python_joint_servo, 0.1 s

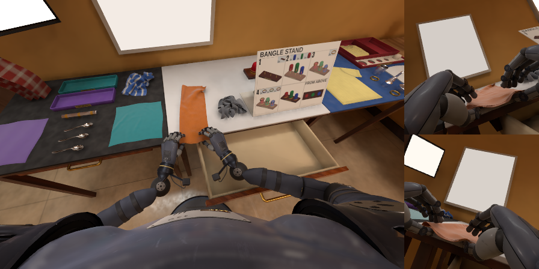R joints 15 41 -71 109 -90 -39 138, 446 -21 798, 62 61 -49, 57 9 82, 18, tips 15 31 125, 21 64 125, 4 65 125, -12 64 122, -27 67 110. L joints -5 34 -52 113 -91 -44 125, 438 69 798, 78 -38 -49, -56 -9 -82, 18, tips 15 -30 125, 21 -63 126, 4 -63 126, -12 -64 122, -28 -67 109. Torso joints 647. Base. Head -3 58. Camera 119 -4 1344, 53 -3 -85, -5 -100 0
right.servo_j([0.267, 0.714, -1.232, 1.901, -1.578, -0.676, 2.410])
right.gripper.move(0.018)
right.move_thumb(0.015, 0.031, 0.125)
right.move_index(0.021, 0.064, 0.125)
right.move_middle(0.004, 0.065, 0.125)
right.move_ring(-0.012, 0.064, 0.122)
right.move_little(-0.027, 0.067, 0.110)
left.servo_j([-0.088, 0.599, -0.916, 1.970, -1.596, -0.759, 2.179])
left.gripper.move(0.018)
left.move_thumb(0.015, -0.030, 0.125)
left.move_index(0.021, -0.063, 0.126)
left.move_middle(0.004, -0.063, 0.126)
left.move_ring(-0.012, -0.064, 0.122)
left.move_little(-0.028, -0.067, 0.109)
torso.move(0.647)
base.move(0.000, 0.000, 0.000)
head.move(-0.054, 1.012)

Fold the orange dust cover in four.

right.servo_j([0.265, 0.713, -1.235, 1.896, -1.586, -0.679, 2.417])
right.gripper.move(0.010)
right.move_thumb(0.015, 0.036, 0.125)
right.move_index(0.021, 0.059, 0.125)
right.move_middle(0.004, 0.060, 0.125)
right.move_ring(-0.012, 0.058, 0.122)
right.move_little(-0.027, 0.061, 0.110)
left.servo_j([-0.091, 0.597, -0.919, 1.967, -1.603, -0.763, 2.183])
left.gripper.move(0.009)
left.move_thumb(0.015, -0.035, 0.125)
left.move_index(0.021, -0.057, 0.126)
left.move_middle(0.004, -0.057, 0.126)
left.move_ring(-0.012, -0.058, 0.122)
left.move_little(-0.028, -0.062, 0.109)
